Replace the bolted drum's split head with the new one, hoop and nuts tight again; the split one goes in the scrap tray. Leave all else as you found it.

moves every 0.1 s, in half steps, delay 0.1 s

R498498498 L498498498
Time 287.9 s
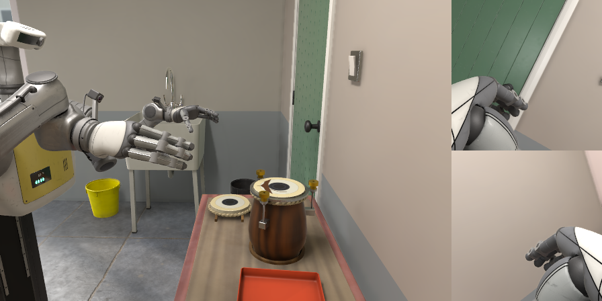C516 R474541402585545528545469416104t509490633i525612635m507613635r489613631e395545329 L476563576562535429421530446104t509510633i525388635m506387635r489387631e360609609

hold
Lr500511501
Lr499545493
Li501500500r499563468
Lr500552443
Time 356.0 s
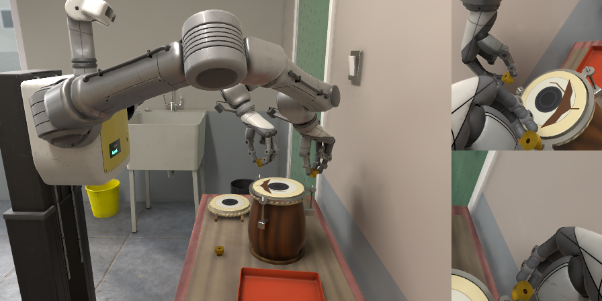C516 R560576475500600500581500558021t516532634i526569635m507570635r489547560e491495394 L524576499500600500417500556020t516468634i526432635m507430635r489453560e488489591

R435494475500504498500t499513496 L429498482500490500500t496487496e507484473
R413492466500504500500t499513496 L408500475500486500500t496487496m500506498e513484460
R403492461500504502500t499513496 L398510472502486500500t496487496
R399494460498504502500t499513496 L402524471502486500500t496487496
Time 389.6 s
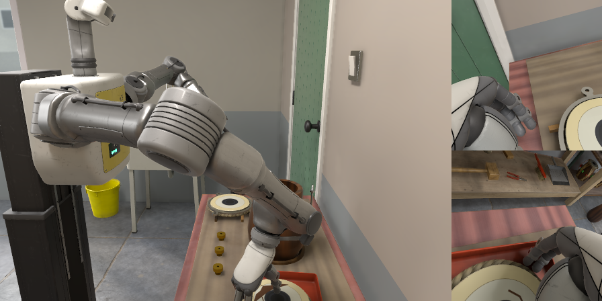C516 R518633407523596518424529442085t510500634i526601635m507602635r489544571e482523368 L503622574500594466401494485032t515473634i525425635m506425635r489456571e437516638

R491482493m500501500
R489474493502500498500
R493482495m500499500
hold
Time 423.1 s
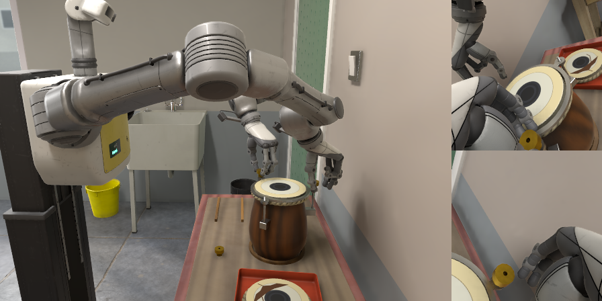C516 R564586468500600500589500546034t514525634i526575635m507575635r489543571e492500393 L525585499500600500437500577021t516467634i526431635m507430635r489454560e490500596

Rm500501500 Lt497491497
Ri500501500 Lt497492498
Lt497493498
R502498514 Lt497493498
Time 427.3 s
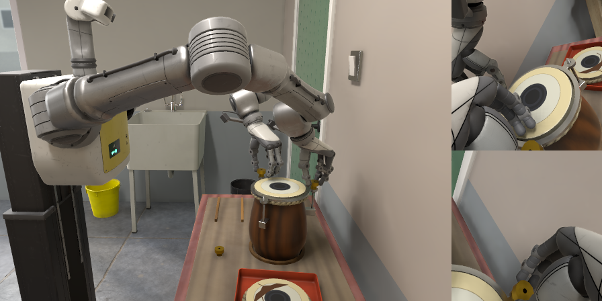C516 R561585476500600500589500546021t516533634i526570635m507570635r489545561e494498399 L530585500500600500431500573039t514478634i525424635m507424635r489457571e490500596

Rt501511497 L477498527t500498500e484496520
Rt501512497m500496499 L456498501e493488505
Rt501512497 L447498474e507488487
Rt501512497 L446500454
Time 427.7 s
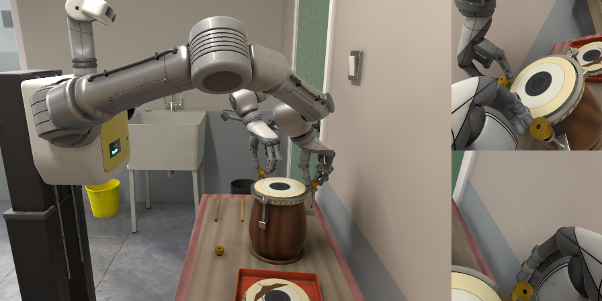C516 R561586476500600500589500546021t516532634i526569635m507569635r489547560e494498399 L526585504501600500431501572038t514475634i525417636m507423635r489457571e488498598

Rt501512497 L459500446i500508499
Rt501512497 L482500452i500503500m500507499
Rt500511497m500496498 L517498472i500501500m500502500
Rt500511497 L540498495i500499500
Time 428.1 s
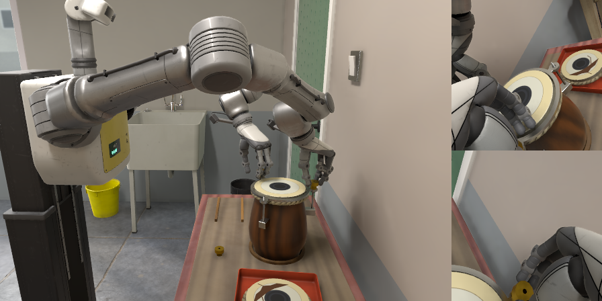C516 R561585476500600500589500546021t516532634i526569635m507570635r489547560e494498399 L520585494500600500431500573035t514475634i525425635m507424635r489457571e493498590

Rt500511497 L549500524
Rt500511497 L545500543
Rt500511497 L532498553
Rt500511497 L509500545t501493499
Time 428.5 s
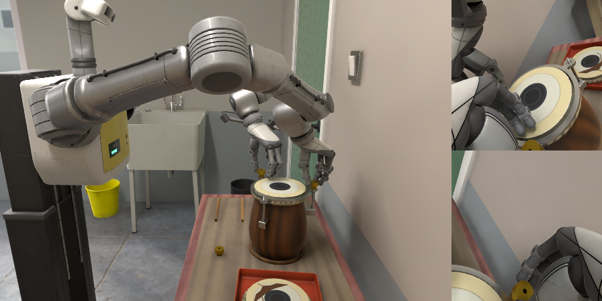C516 R561585476500600500589500546021t516533634i526569635m507570635r489547560e494498399 L530585500500600500431500573038t514478635i525424635m507424635r489457571e490500596

Rt500511497 L479500527t500498500e484496520
Rt500511497 L456498503
Rt500511497 L445496474t500501500
Rt500511497 L444500454
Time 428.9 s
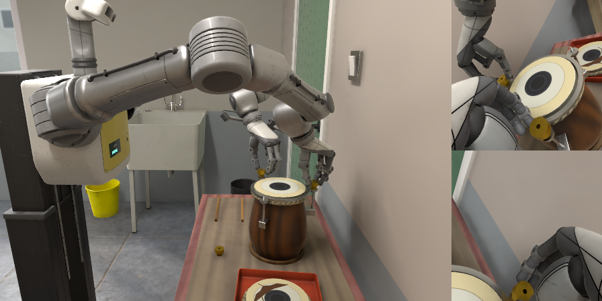C516 R561586476500600500589500546021t516532634i526569635m507570635r489547560e494498399 L526585504501600500431501572038t514475634i525417636m507424635r489457571e488498598

Rt500511497 L461500446i500508499
Rt500512497 L484500452m500507498
Rt500511497 L517498472i500501500
Rt500511497 L540500495i500499500m500501500
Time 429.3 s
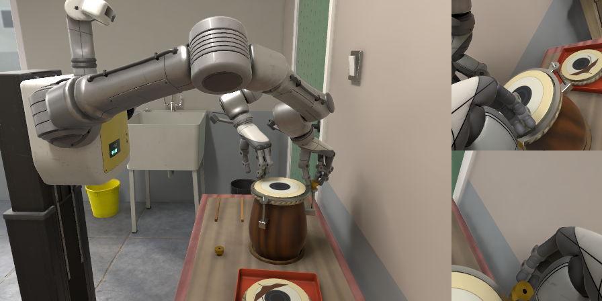C516 R561586476500600500589500546021t516532634i526569635m507570635r489547560e494498399 L520585494500600500431500573035t514475634i525424635m507424635r489457571e493498590

Rt500511497 L549500524m500499500
Rt500511497 L545498543e487510528
Rt500511497 L532498553e480506537
Rt500511497 L513500545t501493499
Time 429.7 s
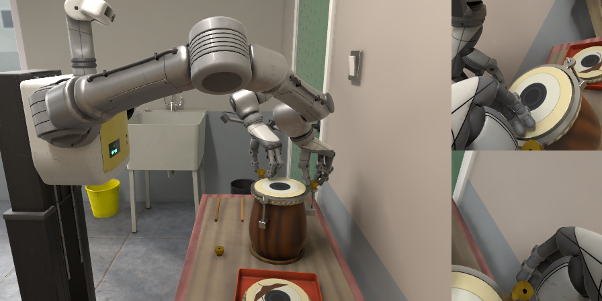C516 R561585476500600500589500546021t516532634i526569635m507570635r489547560e494498399 L530585500500600500431500573039t514478634i525423635m507423635r489457571e490500595

Rt500511497 L501498526t500498499
Rt500511497 L497498508t500499500
Rt500511497
Rt500511497
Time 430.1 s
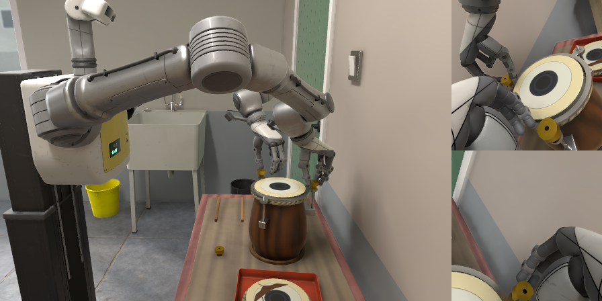C516 R561586476500600500589500546021t516532634i526569635m507570635r489547560e494498399 L531585505500600500431500573036t514475634i525423635m507423635r489457571e488500598

Rt500511497
Rt500511497
Rt500511497
Rt500511497 L498498496
Rt500511497
Rt500511497
Rt500511497
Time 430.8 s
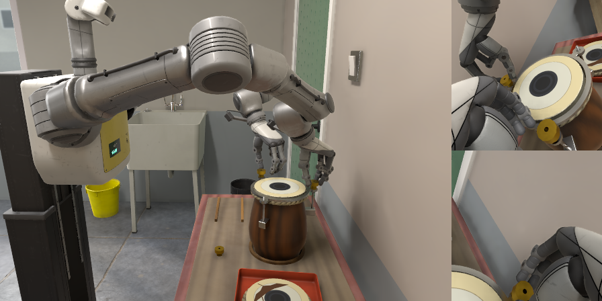C516 R561586476500600500589500546021t516532634i526569635m507570635r489547560e494498399 L531585504500600500431500573035t514475634i525423635m507423635r489457571e489500598

Rt500511497
Rt500511497 L486498502
Rt500511497 L466498504
Rt500511497 L453498491
Rt500511497 L446498468
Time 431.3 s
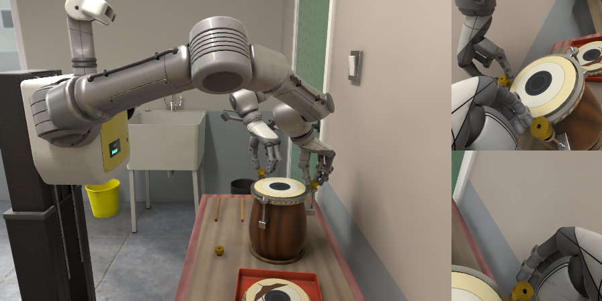C516 R561586476500600500589500546021t516532634i526569635m507570635r489547560e494498399 L526585504501600500431501572038t514475634i525417636m507423635r489457571e488499599

Rt500511497 L452500449i501507499
Rt500511497 L470500447i500508499
Rt500512497 L500500462i500502500m501507499e522498465
Rt500511497 L528500485m500502500
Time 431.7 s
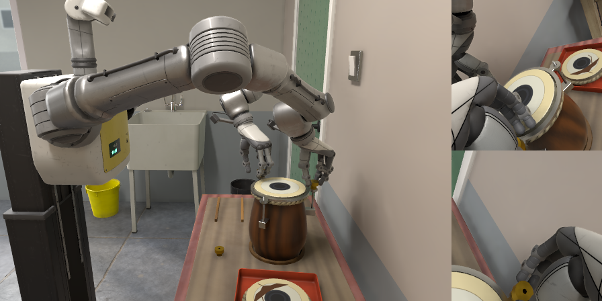C516 R561586476500600500589500546021t516532634i526569635m507570635r489547560e494498399 L521585495500600500431500572035t514475634i526425635m507423635r489457571e492498591

Rt500511497 L546500511i500499500
Rt500511497 L550500534i500499500
Rt500511497 L540498550t500499500m500499500
Rt500511497 L522500552t501494499
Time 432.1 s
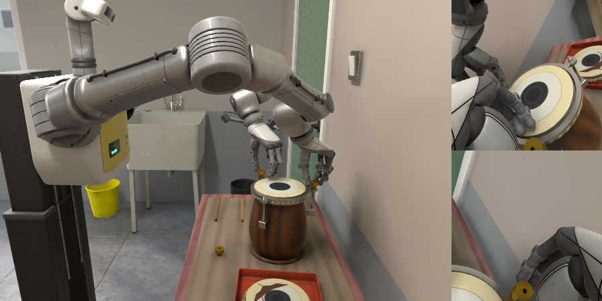C516 R561586476500600500589500546021t516532634i526569635m507570635r489547560e494498399 L530585501500600500431500573037t514477634i526424635m507424635r489457571e491500595

Rt500511497 L494500537
Rt500511497 L465498514t500499500
Rt500511497 L450498486
Rt500511497 L445498462e515488472
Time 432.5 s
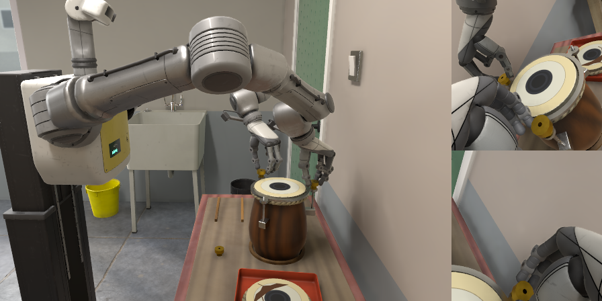C516 R561586476500600500589500546021t516532634i526569635m507569635r489547560e494498399 L526585505501600500431501572039t514475634i525417636m507423635r489457571e488499599

Rt500511497 L452500447i501507499e525490459
Rt500511497m500497499 L470500447i500508499e529498454
Rt500512497i499496499 L500500464i500502500m501506499e524506463
Rt500511497 L528500485m500502500e514508482
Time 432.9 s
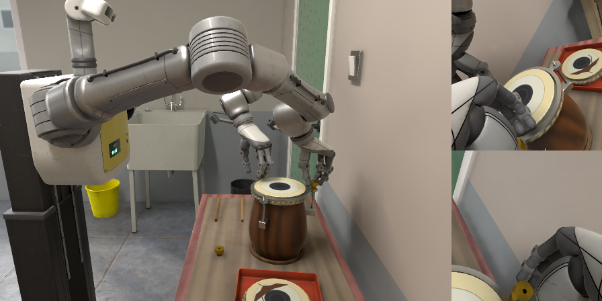C516 R561585476500600500589500546021t516532634i526569635m507570635r489547560e494498399 L521585495500600500431500572035t514475634i526425635m507423635r489457571e492498591

Rt500511497m500496499 L544500511i500499500e502510504
Rt500511497 L550498534i500499500e491514525
Rt500511498 L542498549t500499500e484514534
Rt500511498 L522500550t501494499e480510537
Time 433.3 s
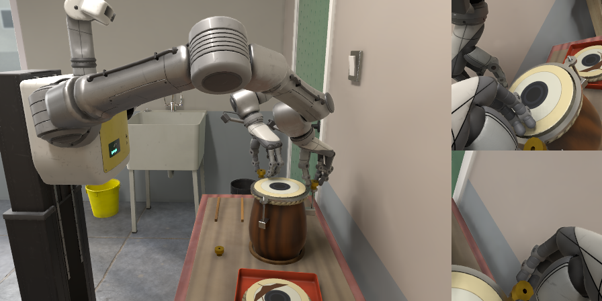C516 R561586476500600500589500546021t516532634i526569635m507570635r489547560e494498399 L530585501500600500431500573037t514477634i526424635m507424635r489457571e491500595

Rt500511497 L492500535
Rt500512497 L465498514t500499500
Rt500512497 L450498488
Rt500512497 L445498462t500501500
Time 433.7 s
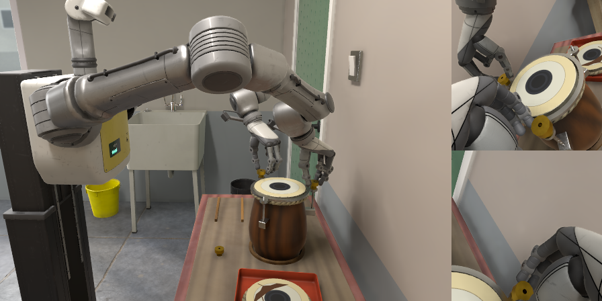C516 R561585476500600500589500546021t515532634i525569635m507569635r489547560e494498399 L526585505501600500431501572038t514475634i525417636m507424635r489457571e488499599

Rt500511497 L452500447
Rt500512497 L470500447i500508499
Rt500512497 L498500462i500502500m501506499
Rt500511497 L528498483
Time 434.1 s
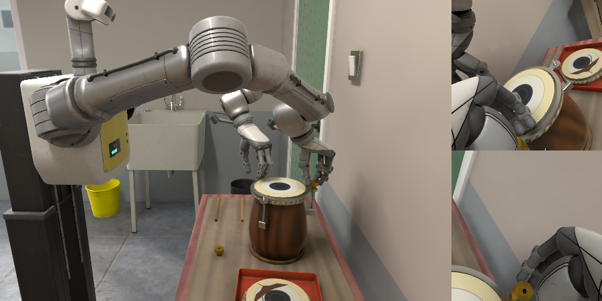C516 R561585476500600500589500546021t516532634i526569635m507570635r489547560e494498399 L521585495500600500431500572035t514475634i526425635m507424635r489457571e492498591

Rt500511497 L546500511i500499500m500499500e502508500
Rt500511497 L551500536i500499500m500499500e490508521
Rt500511497 L540498550e482510536
Rt500511497 L524500550t501494500e480512539
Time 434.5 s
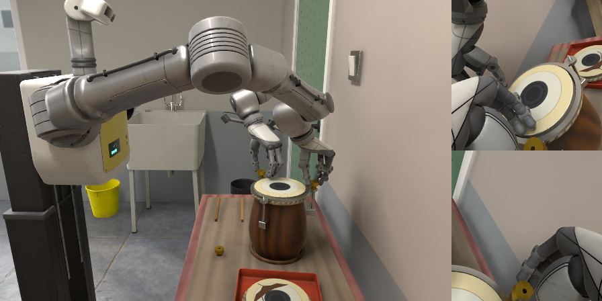C516 R561585476500600500589500546021t516532634i526569635m507570635r489547560e494498399 L530585501500600500431500573038t514477634i526424635m507423635r489457571e491499595

Rt500511497 L506500536e483508530
Rt500511497 Lt500499500
Rt500511497 L496498502
Rt500511497
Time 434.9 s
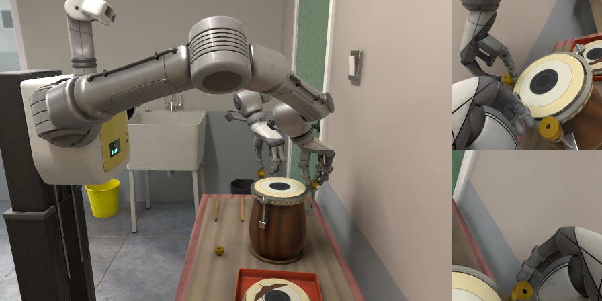C516 R561585476500600500589500546021t516532634i526569635m507570635r489547560e494498399 L531586505500600500431500573035t514475634i526424635m507423635r489457571e488500599

Rt500511497
Rt499510497i499496499m500497499 L482500484500492500500
Rt499508498i499497499 L462500464500482500500
Rt499508498i500498500m500498499 L459500462500458500500
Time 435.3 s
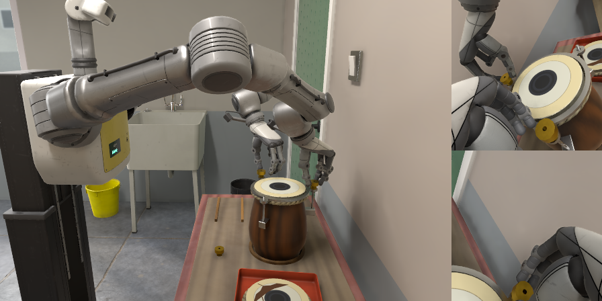C516 R561585476500600500589500546021t515532634i525569635m507570635r489547560e494498399 L528586502500600500427500568035t514475634i526424635m507423635r489457571e490498596

Rt499507498 L479498478500428500500
Rt499507498r500499501 L495496493502410500500
Rt499506498m500498499 L500496498502404500500e538494415
Rt499506498i499498499r500499502 L498498498502404498500
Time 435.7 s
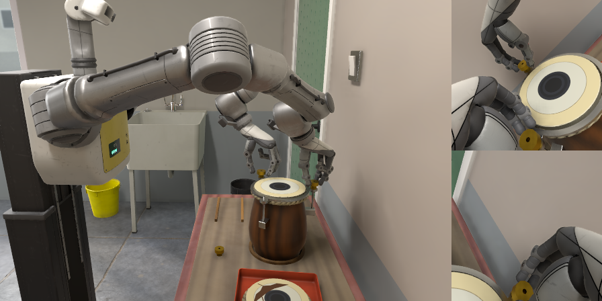C516 R561585476500600500589500546022t515532634i526569635m507570635r489546561e494498399 L525586500499600499401499514035t514475634i526424635m507423635r489457571e496497582

Rt499506499m500499500 L498498498502404498500
Rt499506499 L498498498502404500500t501497500i500503500m500504500
Rt499506499 L498500498502404502500t501495500i500504500m500505500
Rt499506499 L496500498504426502500i500504500m500505500
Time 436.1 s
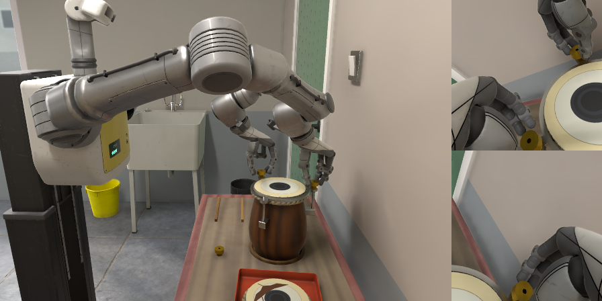C516 R561585476500600500589500546022t515532634i525570635m507570635r489546562e494498399 L526585500500600499416500445030t515472634i526426635m507427635r489457571e503499564

Rt499506499r500500501 L496500498504462502500t501496500i500504500m500505500
R498498500500506500500t499506499 L496500500502492500500t501497500i500504500
R498498500500516500500t499506498 L496500502500512500500t500499500i499500500m500501499
R496500500500538500500t499506498 L498498502500538500500t500497499i499501500m500502499r500500498
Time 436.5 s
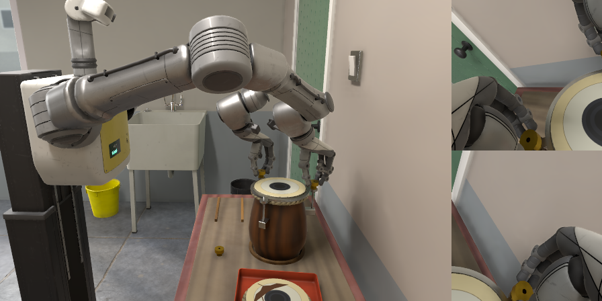C516 R561585476500600500591500541022t515532634i525570635m507570635r489546563e494496401 L525586499500600500424500435024t515469634i526429635m507429636r489457571e504500561

R496500500500566500500t499506498e503452578 L498498500500566500500r500500497e486484548
R498498502498582500500t499505499m500498499 L496498502500582500500t500496499i500503499m500503499r500500497
R498498502498586500500t499505499 L496498502500588500500t500497500r500500497
R498500500498588500500t499505499 L498498500498588500500t500498500r500499498
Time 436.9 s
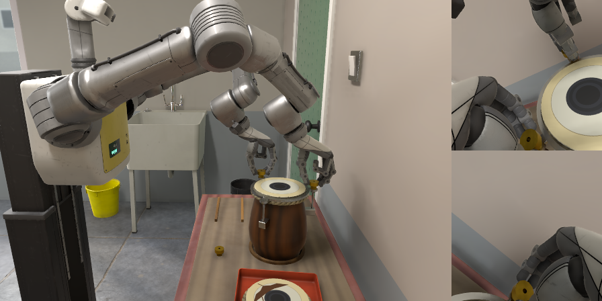C516 R561585476500600501599501487022t516532634i525570635m507571635r489546563e495488417 L525586500500600501401500486023t516468634i525429635m507430635r489457567e500497573

R498500500498588500500t499506499 L498498498498588500500t500497500m500502500r500499498
R498498500498588500500t499506499 L498498498498586500500t500497499m500501500e467502576
R498498498498588500500t499506499 L498498498498586502500t500497499
R496500498498566500500t499507498i500499500 L498496496498564500500t500497499
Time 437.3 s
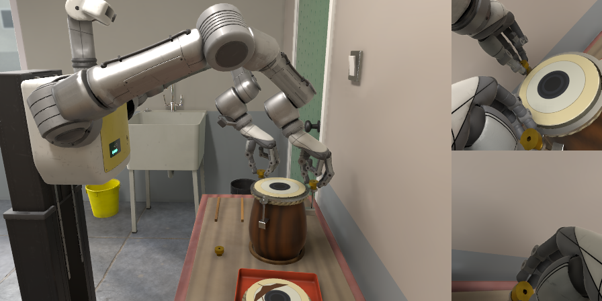C516 R561585476500600501571500429023t515531635i525569635m507571635r489546563e497491434 L526586500500600501412499548022t516468634i525428635m506431635r489456565e493497590

R496500500498530500500t499507498 L498498496498530498500t500497499
Rt499506498 Lt500498499m500499500
Rt499506499i500498500 Lt500497499
Rt499506499m499496500 Lt500496499r500500499
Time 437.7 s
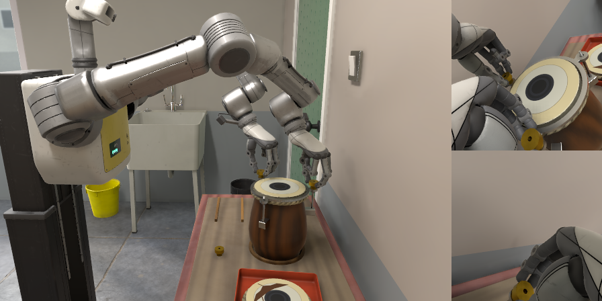C516 R561585477500600500561500421022t516532634i526569635m507571635r489546563e497493437 L526586500501600500420500560022t516468634i525429635m506432635r489456565e491497592

Rt499506499 Lt500495499m501500500r500499499
Rt499506498m500496499 Lt500496499r500499499
R497500494t499506498 Lt499496499
Rt499506498i499498499 Lt499496499r500500499
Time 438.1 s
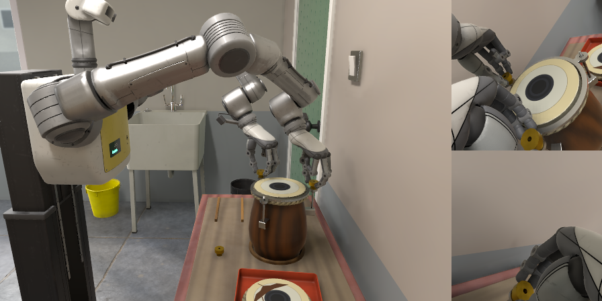C516 R561586476500600500561500421022t516532634i526569635m507570636r489546563e497493437 L526586500501600500420500560022t516468634i525429635m507431635r489455564e491497593

Rt499506499 Lt499496499i500504499
Rt499506499m499498499 Lt499496499
Rt499506499 Lt499496499
R496500496500506500500t499507498 L496498496500506502500t499496499
R496500496500530500500t499507498 L496498496500530502500t499496499
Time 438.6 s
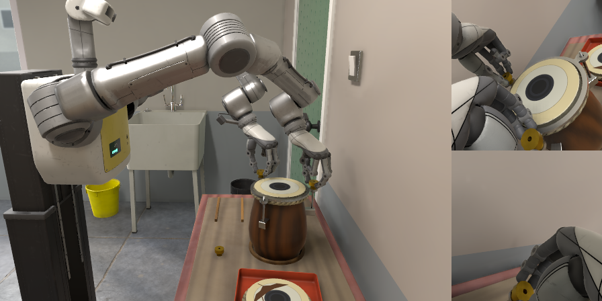C516 R561586476500600500560500420022t515532634i526569635m507570635r489546563e497493437 L526586500500600500421500561022t516468634i526429635m507431635r489455564e491497593

R498500496500548500500t499506498 L496498496500546500500t499496499
R498500498500534500500t499506499 L498498498500534500500t499496499m500501500
Rt499506499 Lt499496499
Rt499506499 L495498495500502500500t499496499
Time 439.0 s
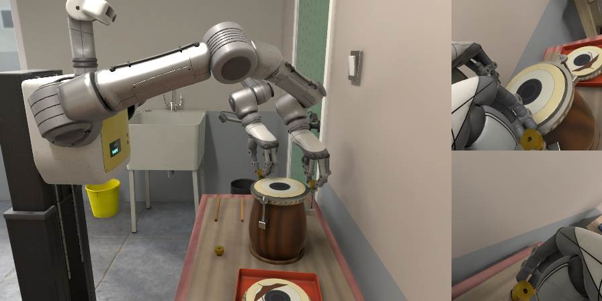C516 R561586476500600500540500409022t515532634i526569635m507570635r489546563e498497441 L526586500500600500437500577022t516468634i526429635m507431635r489455563e490499596

R496498496500502500500t499506498 Lt499496499
Rt499507498i499499500 Lt499496499
Rt499506498 Lt499495499i499502500
Rt499504499 Lt500497500
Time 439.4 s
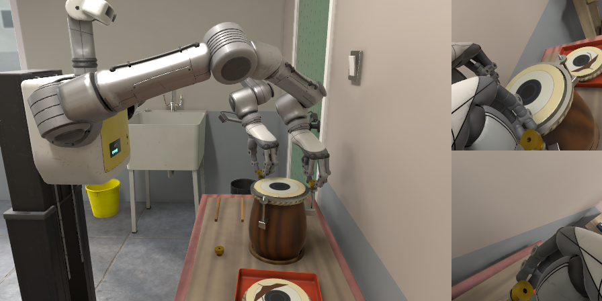C516 R561586476500600500540500408022t516532634i526569635m507570635r489546563e498497442 L526586500500600500436500577022t516468634i526430635m507431635r489455564e490499596

R498498496502504500500t500501500i500499500m500499500 L496498498500504500500t500499500i500501500
R498500496502498500500t500499500i500500499m500501500 L496498498500498500500t500501500i501500500m500499500
R498500496500470500500i500501500 L494500497502470500500i501499500e509518495
R496498496500440500500t500499500i500502500m500502500e492470469 L494500497502440500500t500501500m500499500e518530486
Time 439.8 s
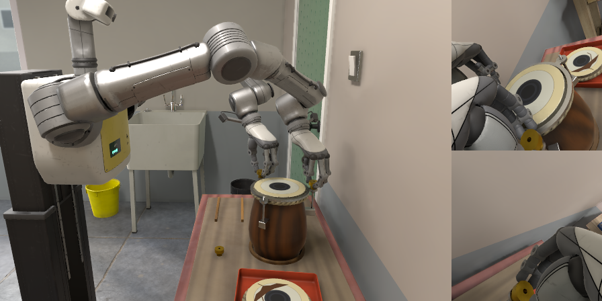C516 R561586476500600500548500412024t515530634i526570635m507571635r489546563e498496440 L525586500500600500431500572024t515469634i526428635m507429635r489455563e490500596

R496496496500422500500 L498498496500420500500t500502500i500499500m500499500
R496496496500410500500t500497500i500504500m500504500 L498498496500408500500t499504500i499496500m500497500
R498496496502402500500t499495500i500505500m500504500r500499503 L500498496502402498500i499496499m500497499
R500498496502400500500r500498505 L500498496504400498500i500498500
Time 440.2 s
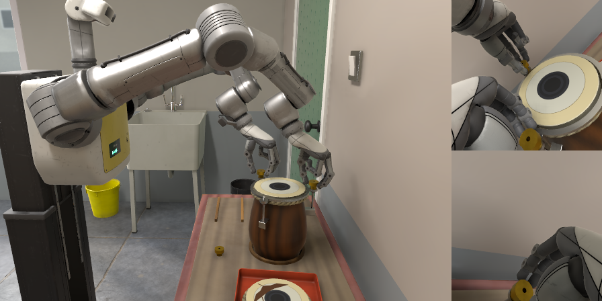C516 R561586476499600499591500459031t515527634i526574635m507575635r489545564e495488426 L525586500499600499401499515031t515472634i525425635m507426635r489455563e497502585

R500498496502402500500t501505500i500496500m500495500r500498507e493508404 L500498496504400500500t501496500i500505500m500505500r500502508
R498498498502402500500t501506500i500491500m500491500 L498498496502402500500i500509500m500507500
R498498498502420500500t501506500i500490500m500493500 L498498498502420498500i500507500
R500496498504454498500t501504500i500501500m500499500 L498498498504454498500t501497500i500499500m500499500
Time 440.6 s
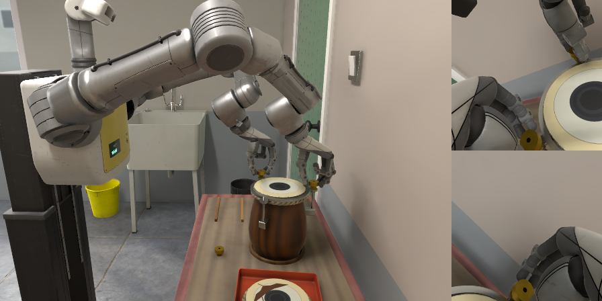C516 R561586476499600499597501526023t515531634i526570636m507569636r489543571e494492407 L526586499500600499414499449024t515470634i526431635m507429635r489457571e504505568

Rt500505499i499497499m500497499 L496498500502482500500t500494499i499502500m500503499
R494496503502500500500t502521493i498490497m500490496r500500498 L494498503502498500500t502479493i498510497m499512495r500499497
R496498502500508500500t504534485i497481493m499483492r500500497 L496498502500508500500t504466486i497518494m499520492r500500497
R496498502500514500500t504534485i497480493m499483492r500500497 L496498502500514500500t504463483i497520492m499521490r500500497
